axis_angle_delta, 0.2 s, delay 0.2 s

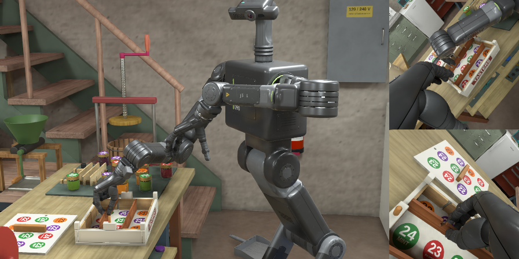R 558 -58 76, 1 -3 -100, 89 -45 2, 0, tips 15 40 125, 23 55 125, 5 54 125, -10 43 56, -21 40 52. L 347 149 291, 0 0 -100, -57 82 0, 96, tips 15 12 123, 21 -106 124, 4 -106 125, -13 -107 122, -28 -104 102. Base. Camera 1010 1564 740, -42 -88 -23, -90 44 -2

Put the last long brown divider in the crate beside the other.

right position: 0.0 0.0 -2.7; rotation: 0.69 -0.62 -0.38 0.1; thumb: 0.2 1.8 -0.7; index: -0.1 -0.8 -0.3; middle: 0.1 -0.9 -0.5; ring: 0.0 0.0 0.0; little: 0.1 0.0 0.0
left position: 0.0 0.0 0.0
